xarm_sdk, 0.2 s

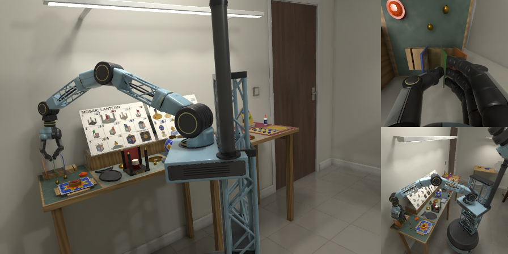R 913 -283 121, 10 7 -99, 80 59 12, 0, tips 0 -12 176, 30 10 178, 0 9 178, -30 9 178. Base. Camera 20 1085 502, 5 -98 -20, -100 -4 -9
arm.set_servo_cartesian([913.3, -283.1, 120.6, 172.9, 0.3, 126.7])
arm.set_gripper_position(0)
arm.move_thumb(0.0, -11.8, 175.5)
arm.move_index(30.3, 9.5, 177.8)
arm.move_middle(0.0, 9.4, 177.9)
arm.move_ring(-30.3, 9.3, 178.2)
base.move(0.0, 0.0, 0.0)

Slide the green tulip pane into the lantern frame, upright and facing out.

arm.set_servo_cartesian([913.5, -283.2, 136.3, 172.8, 0.3, 126.7])
arm.move_thumb(0.0, 10.3, 163.3)
arm.move_index(30.3, -3.3, 172.0)
arm.move_middle(0.0, -3.6, 172.3)
arm.move_ring(-30.3, -4.7, 172.3)
